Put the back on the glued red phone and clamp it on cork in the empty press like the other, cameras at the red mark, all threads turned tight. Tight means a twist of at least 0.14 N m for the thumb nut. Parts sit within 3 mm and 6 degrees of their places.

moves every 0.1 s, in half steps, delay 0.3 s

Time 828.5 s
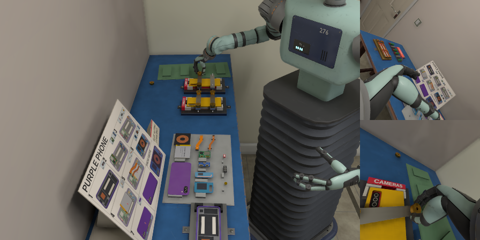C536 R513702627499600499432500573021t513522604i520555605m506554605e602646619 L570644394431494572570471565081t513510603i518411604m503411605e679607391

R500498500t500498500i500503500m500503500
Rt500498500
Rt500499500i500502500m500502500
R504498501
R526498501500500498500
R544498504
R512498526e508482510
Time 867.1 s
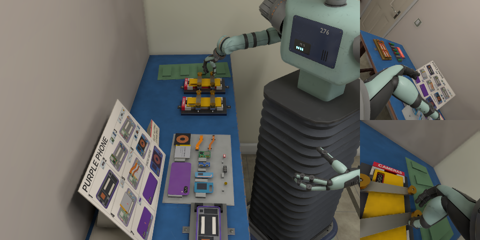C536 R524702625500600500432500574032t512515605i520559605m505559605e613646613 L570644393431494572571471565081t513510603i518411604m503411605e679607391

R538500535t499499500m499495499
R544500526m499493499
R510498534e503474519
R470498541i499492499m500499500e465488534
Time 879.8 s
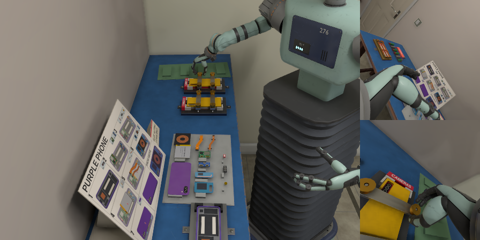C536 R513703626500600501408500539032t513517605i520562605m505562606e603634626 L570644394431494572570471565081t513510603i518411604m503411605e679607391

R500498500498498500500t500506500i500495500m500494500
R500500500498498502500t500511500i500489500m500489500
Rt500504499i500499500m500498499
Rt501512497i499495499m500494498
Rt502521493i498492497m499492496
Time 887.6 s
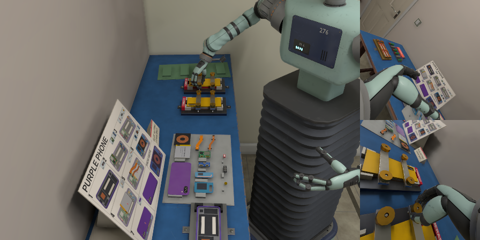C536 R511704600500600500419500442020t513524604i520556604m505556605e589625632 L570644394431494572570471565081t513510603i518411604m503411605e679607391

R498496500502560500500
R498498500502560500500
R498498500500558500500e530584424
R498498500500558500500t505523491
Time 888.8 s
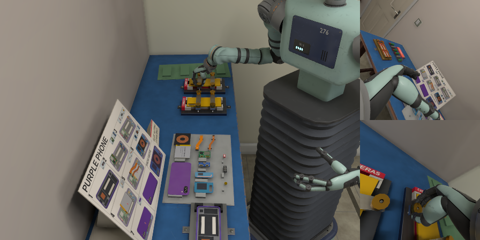C536 R511703599500600500421500562018t511525604i521554604m505555605e604665595 L570645393431494572570471565081t513510603i518411604m503411605e679607391

R500498500500542500500e475514490
R498498500500548500500e469518482
R498498500500544498500e467518478
R500498500500528498500
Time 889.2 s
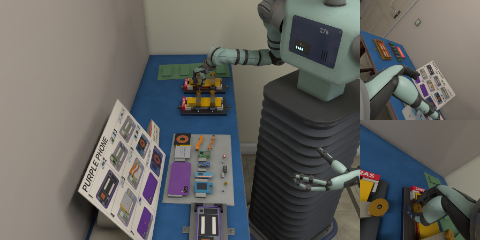C536 R511703599500600500430500571018t513524604i520555605m505555605e602667594 L570645393431494572570471565081t513510603i518411604m503411605e679607391

hold
R500498502
R500498502500500500500
R500498502500504500500e495500503
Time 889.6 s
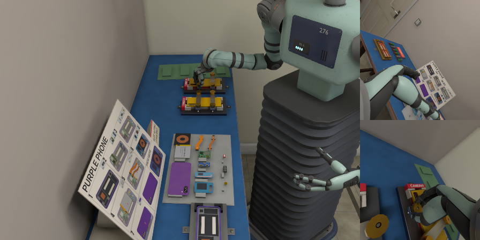C536 R511703599500600500451500587018t513525604i520555605m505555605e596670590 L570645393431494572570471565081t513510603i518411604m503411605e679607391

R500498502500524500500e481506495
R500498502500546500500e463516479
R498498502500556500500e454520463
R498498502500554500500
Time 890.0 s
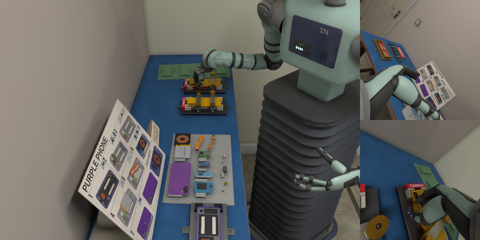C536 R511704599500600500454500589018t513524604i520555605m505555605e596670590 L570645393431494572570471565081t513510603i518411604m503411605e679607391

R500498502500532500500e471516456
hold
R500498502500502500500
hold
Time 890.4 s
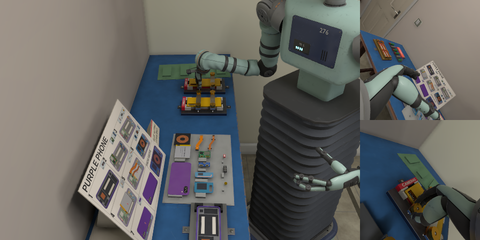C536 R511704599499600500491500600018t512524604i519555605m505555605e587674581 L570645393431494572570471565081t513510603i518411604m503411605e679607391

R500498502500506500500
R500498502500526500500
R500498502500544500500
R500498502500534498500
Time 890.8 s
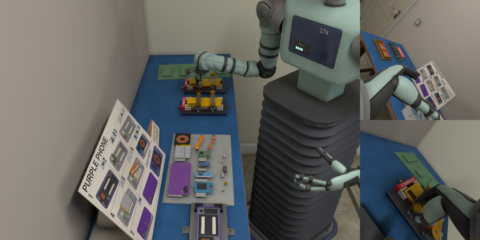C536 R511703599499600500493500600018t512524604i519555605m505555605e586675580 L570645393431494572570471565081t513510603i518411604m503411605e679607391

hold
Rt507523491
hold
hold
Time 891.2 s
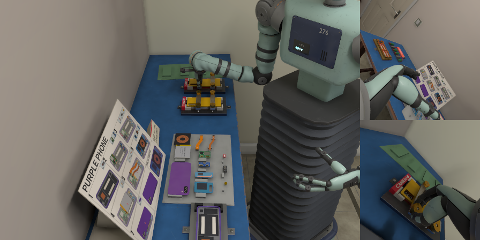C536 R511704599500600500516500599018t511524604i519555605m505555605e580678569 L570645393431494572570471565081t513510603i518411604m503411605e679607391

hold
hold
hold
hold
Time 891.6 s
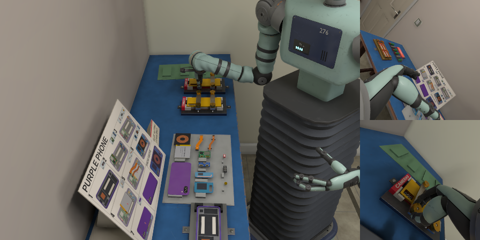C536 R511704599500600500516500599018t512524604i520555605m505555605e579678569 L570645393431494572570471565081t513510603i518411604m503411605e679607391

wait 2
Rt503512496i499495498m500495498
Rt499500500i500499500m500499500
Rt500499500i500501500m500501500
Rt501499500i500502500m500502500
R500496500t501499500i500503500m500502500
R500494500500498500500t501498500i500503500m500503500e503498509
R502492500500484500500t501494500i500505500m500505500
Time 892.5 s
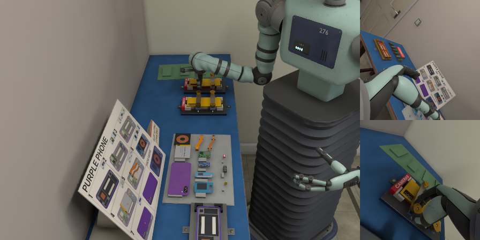C536 R511703599500600500516500599022t511522604i520556605m505556605e579678569 L570645393431494572570471565081t513510603i518411604m503411605e679607391

R504488503500466500500t501495500m500504500
R504488503500454502500
R504490503500450502500e546476583
R506492503498448500500e543466589
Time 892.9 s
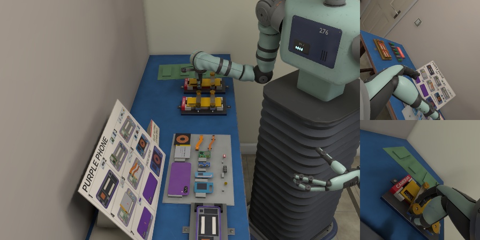C536 R511702599500600500507500600029t512519604i520560605m505560605e581677571 L570645393431494572570471565081t513510603i518411604m503411605e679607391

R506494501498448500500e541456589
R506492501498448500500
R506494501498448500500
R508494501498448500500e530434584
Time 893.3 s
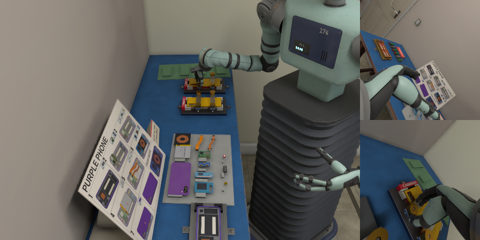C536 R512701599500600501469499595033t513516604i520562605m505562605e590672588 L570645393431494572570471565081t513510603i518411604m503411605e679607391

R508494499498448500500e526426582
R508494499498448500500e522424573
R508494501498448502500e519422566
R510496502498448502500e514422557
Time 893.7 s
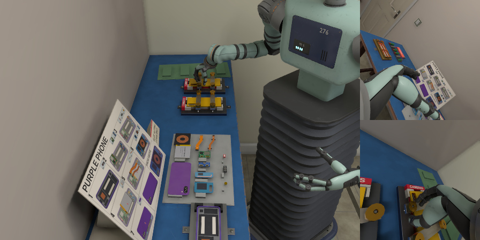C536 R514700599500600501435500576033t513516604i520562605m505562605e598659607 L570645393431494572571471565081t513510603i518411604m503411605e679607391

R510494500500448500500e507422552
R510494500500448500500
R510496500498448502500
R512498502498448502500
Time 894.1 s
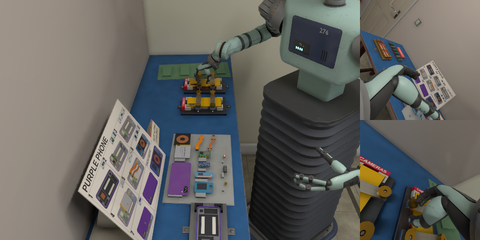C536 R516699599500600500410500544033t513516604i520562605m505562605e602643621 L570644394431494572570471565081t513510603i518411604m503411605e679607391

R512498500500448500500
R514498499500448500500
R516498499498448500500
R518498499498448498500e486456512
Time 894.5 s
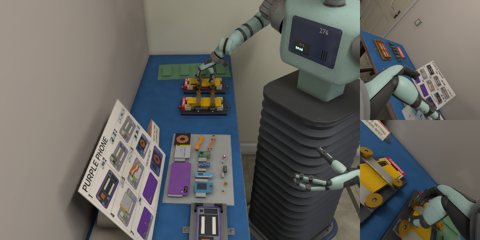C536 R519699599500600500400500505033t513516604i520562605m505562605e601626630 L570644394431494572570471565081t513510603i518411604m503411605e679607391

R516498499498450498500e513496498
R514498499500448502500e513506496
R514498499500446502500e502498500
R512498500500448500500e496500501
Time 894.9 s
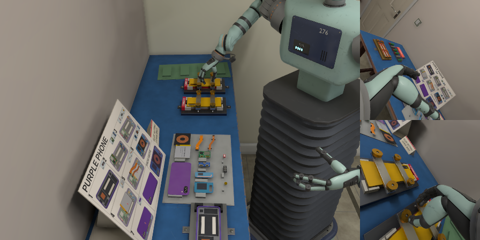C536 R523699599501600500406501466033t513516604i520562605m505562605e596612635 L570645394431494572570471565081t513510603i518411604m503411605e679607391

R508498499500448500500e503518496
R507498497500448500500e499530494
R509498495498448500500
R507502497498452500500
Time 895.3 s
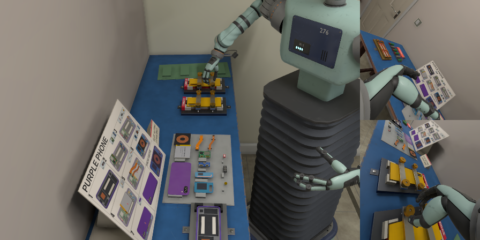C536 R526699599500600501426500433033t513516604i520562605m505562605e597612634 L570645394431494572570471565081t513510603i518411604m503411605e679607391

R504504499500460500500
R502514498500476500500
R500520500
R500514500
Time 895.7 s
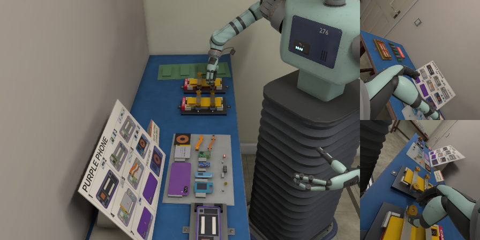C536 R527700598500600500456499410033t513516604i520562605m505562605e596618633 L570644394431494572570471565081t513510603i518411604m503411605e679607391

hold
hold
hold
Rt500505500i500496500m500495500
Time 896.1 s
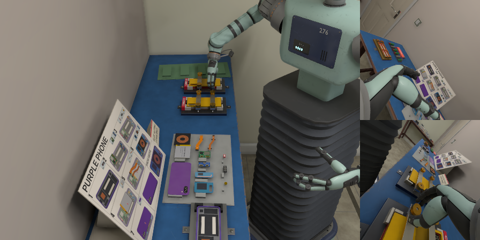C536 R527703598500600499463499407033t513516604i520562605m505562605e594622633 L570644394431494572570471565081t513510603i518411604m503411605e679607391

R498500500502502498500t500511500i500490500m500489500
Rt500511500i500490500
Rt500503499i500499500m500499499
Rt501510497i499499499m500498498
R500498502500504500500t502518494i499495498m499494496
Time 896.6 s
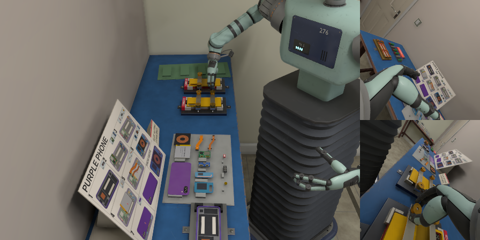C536 R527703598500600501462501408022t513522604i520556605m506556605e593621633 L570644394431494572570471565081t513510603i518411604m503411605e679607391

R500498500500524500500t502521493i499492497m499491496
R500498498500546500500t502520493i499491497m499490496
R500498498500556502500t502522492i498489497m500489496
R498496500502558502500t503522492m500488496e538498493
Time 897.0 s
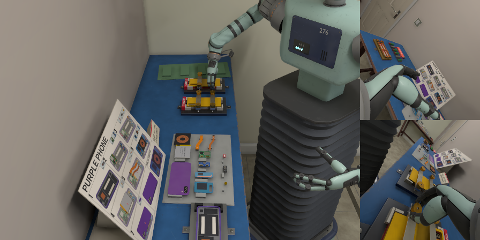C536 R527703599501600501458501409019t513524604i520556605m505556604e594621633 L570644394431494572570471565081t513510603i518411604m503411605e679607391

R498496500500558500500e548516484
R498498500500558500500e558542470
R498498500500558500500
R498498500500560500500
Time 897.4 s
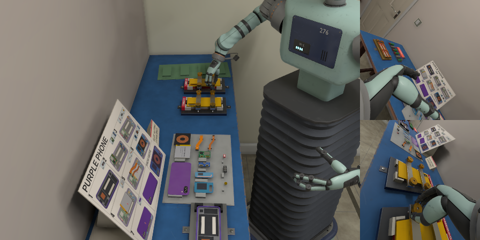C536 R527703598500600501425501434018t512524604i520555605m505555605e600620632 L570644394431494572570471565081t513510603i518411604m503411605e679607391

R498498500502560500500t505524491i499490497
R498498500502560500500e553588410
R498498502500560500500
R498498502500554500500t508523491
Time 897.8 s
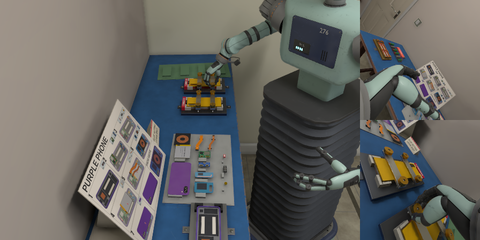C536 R527703598500600500404501473018t510524604i519555605m505555605e614632622 L570644394431494572570471565081t513510603i518411604m503411605e679607391

R500498500502534500500e510536453
Rt511523491
R498498500
hold
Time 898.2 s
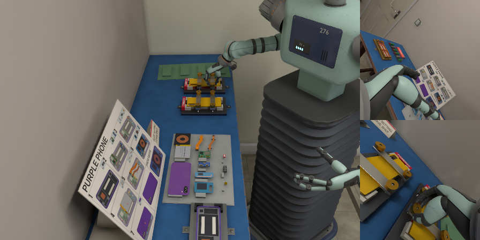C536 R527703598500600500401500514017t507525603i521555605m505554605e622649604 L570645394431494572570471565081t513510603i518411604m503411605e679607391

Rt509518495i498492498m500492497
R498500500t503506499i499497499m500497499
Rt500499500i500501500m500501500
Rm500501500
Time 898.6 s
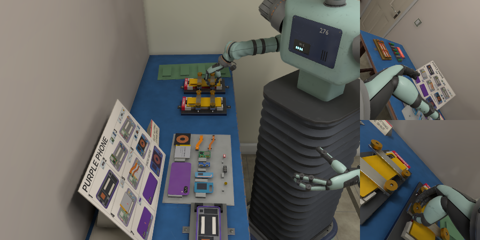C536 R527703598500600501401500516017t508525604i521555605m505554605e623650602 L570644394431494572570471565081t513510603i518411604m503411605e679607391

R498498500t500499500i500502500m500502500
Rt501498500i500503500m500502500
R500496500498496500500t502494500i500506500m500506500
R500496500500474500500t504493500
R500498502500456500500t504495500i499503500
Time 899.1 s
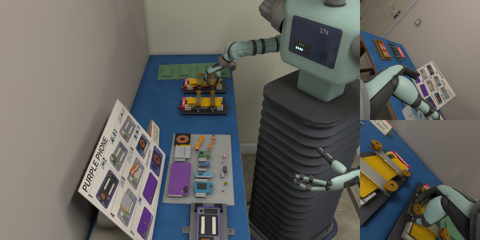C536 R527703598500600501401500516022t507522604i521557605m505557605e623650602 L570645393431494572570471565081t513510603i518411604m503411605e679607391

R499498504500468500500t503498500
hold
Rt501501500
hold
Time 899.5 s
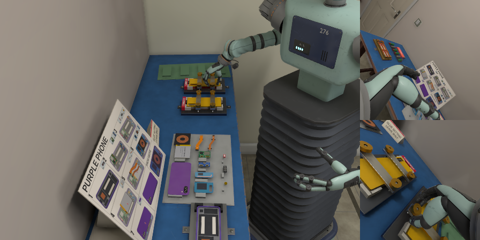C536 R527703598500600501400500496033t511516604i520562605m505562605e621643611 L570645393431494572570471565081t513510603i518411604m503411605e679607391

Rt501502500i500499500m500497500
R498500498498500498500t501507500i500493500m500492500
Rt501511500i500489500m500489500
R498500500498500500500t501502500i500498500m500499499
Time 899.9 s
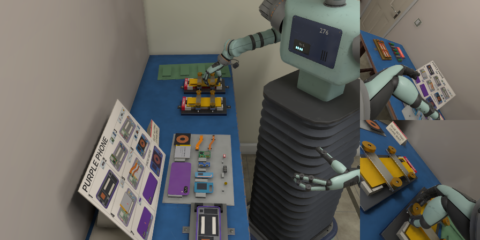C536 R527703598500600501400500494033t512517604i520562605m505562605e620641613 L570645394431494572570471565081t513510603i518411604m503411605e679607391

Rt501508498i500498499m500496498
Rt502519494i499495498m499492496
R500498500500504500500t502525491i498490497m499488495
R498498500500522500500t502523491
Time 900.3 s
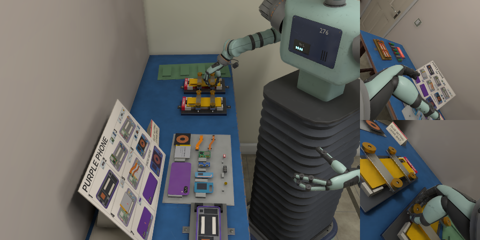C536 R527703598500600500400500494022t513521604i520556605m505557605e620641613 L570644394431494572570471565081t513510603i518411604m503411605e679607391

R498498502500540500500t502524491i499488497m500486495
R498498500500548498500
R498500500500550498500e502546443
R498500502502550500500t505524490m499485494e496530463
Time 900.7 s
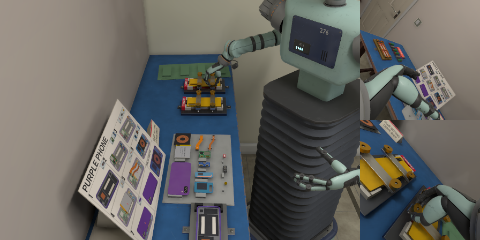C536 R528703598500600499400500505018t512525604i519555604m505556604e621644610 L570644394431494572570471565081t513510603i518411604m503411605e679607391

R500500502502546500500e491526472
R500498502500530500500t509524491
hold
Rt511524490
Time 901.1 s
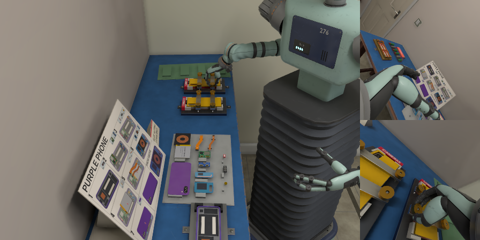C536 R527703598500600500409500541017t507525603i521553605m505556605e622654598 L570645393431494572570471565081t513510603i518411604m503411605e679607391

hold
R499500504500502498500t512525490i497491496e497498506
R499500504500516498500e491502503
R499498504500528500500e488508498
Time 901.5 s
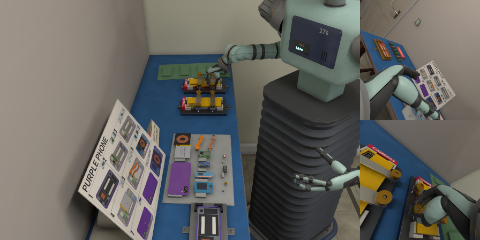C536 R527703598500600500413500549016t507525603i521553605m504556605e621656595 L570645393431494572570471565081t513510603i518411604m503411605e679607391

R500498502500520500500
Rt512525490i497489497
hold
R500498502500502500500
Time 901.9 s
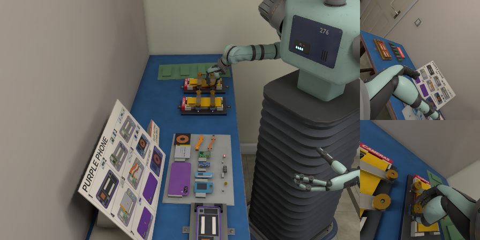C536 R527703598500600500419500559017t509525603i521553604m504556605e620657596 L570645393431494572570471565081t513510603i518411604m503411605e679607391

hold
R500500502500506500500e498502502
R500500502500524498500e487514492
R500498502500542498500e478526478
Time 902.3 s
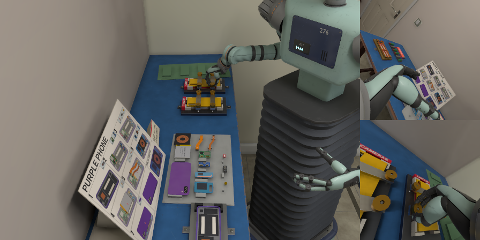C536 R527703598500600500420500560017t509525604i520554605m504556605e620658595 L570645393431494572570471565081t513510603i518411604m503411605e679607391

R500498502500532500500t512525489i497488495
hold
hold
hold
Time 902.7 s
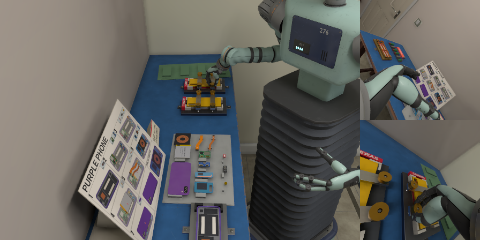C536 R527703598501600500433500574017t510525604i520554605m504556605e617660593 L570645393431494572570471565081t513510603i518411604m503411605e679607391

R502500502500520500500e487510496
R502500502500534500500e477518492
R500498502500524498500
Rt513525489
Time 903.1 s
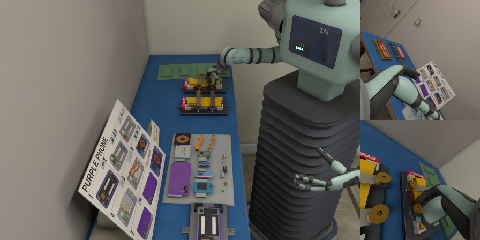C536 R527703598500600500436500577017t510525604i520554605m504556605e616661592 L570645393431494572570471565081t513510603i518411604m503411605e679607391

R502498502500504500500
Rt506523490
R506498503500504500500t497516494i498489496m500484493e500498502
R508498501498516500500t491508497i499493498m501488495e491506492
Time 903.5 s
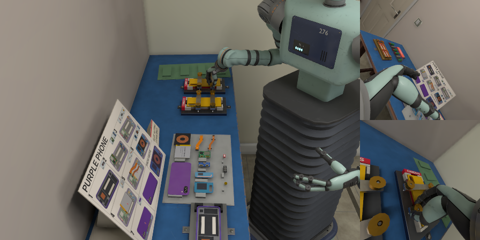C536 R527703598501600500447500585015t519527603i519553604m504556605e613664591 L570645393431494572570471565081t513510603i518411604m503411605e679607391

R510496500500528500500t491505498i500494498e485516481
R511496498500520500500e489512484
Re499504492
Rt492507497i499491497m499485494
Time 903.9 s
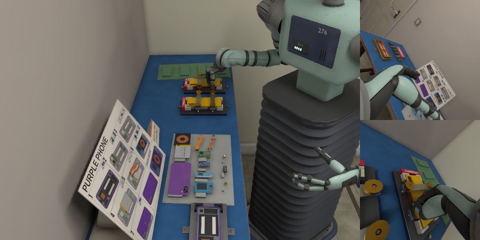C536 R526704598500600499454501589000t524543597i518549603m505552604e612665590 L569645394431495572570471565081t513510603i518411604m503411605e679607391

hold
Rt494506498
R508494499t493499501i499497499m499491496e499496506
R506490499t492485505i500506501m499501499e496494511
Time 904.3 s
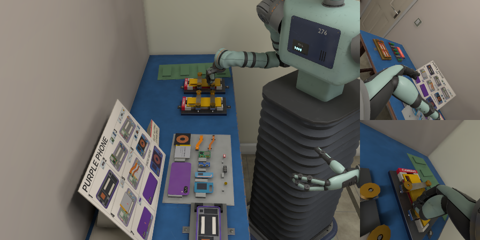C536 R526704598500600500460500591000t524543597i520549603m506553605e610667588 L569645394431495572570471565081t513510603i518411604m503411605e679607391

R506482499500500500500t491475506i501513501m500509500e496496511
R507474497t490472506i501513501m500510500e498496510
R509476497t489472505i500508501m500509501e500494510
R509482497t488480502m500503500e502492513
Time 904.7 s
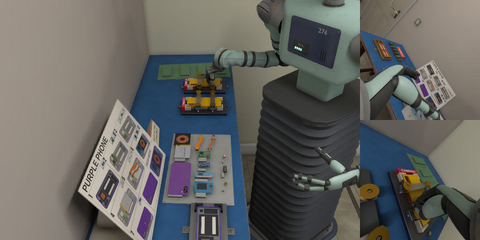C536 R526703599501600500460500592000t524540599i520551604m505554605e609666590 L569645394431495572570471565081t513510603i518411604m503411605e679607391

R504490501t495496500e501496508
Rt499503500e500500502
hold
Rt501503500
